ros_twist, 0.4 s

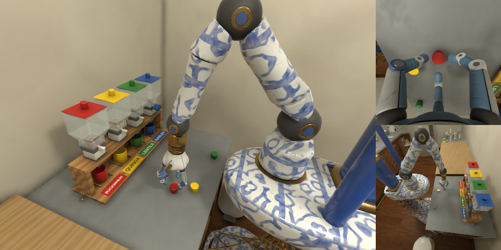R 397 90 57, 1 0 -100, 86 -51 1, 46, tips 0 -31 147, 27 16 147, -27 16 146. Base. Camera 209 567 609, 27 -82 -51, -93 -35 7

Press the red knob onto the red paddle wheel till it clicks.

twist: {linear: {x: 0.002, y: -0.001, z: -0.036}, angular: {x: 0.00, y: 0.00, z: 0.00}}
gripper: {position: 0.046}
thumb: {thumb_x: 0.000, thumb_y: 0.000, thumb_z: 0.000}
index: {index_x: 0.000, index_y: 0.000, index_z: 0.000}
middle: {middle_x: 0.000, middle_y: 0.000, middle_z: 0.000}
cmd_vel: {linear: {x: 0.000, y: 0.000}, angular: {z: 0.000}}
